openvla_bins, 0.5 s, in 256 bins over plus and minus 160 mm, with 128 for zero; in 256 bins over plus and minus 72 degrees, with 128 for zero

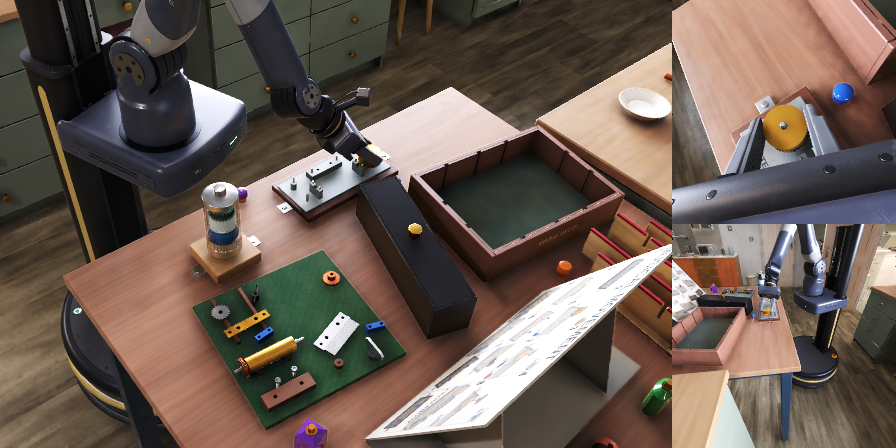R 66 -142 1341, 61 34 72, 37 68 -63, 43. Base. Camera 1745, 5 -70 -72

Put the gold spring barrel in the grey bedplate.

128 132 132 128 128 128 76 128 128 128
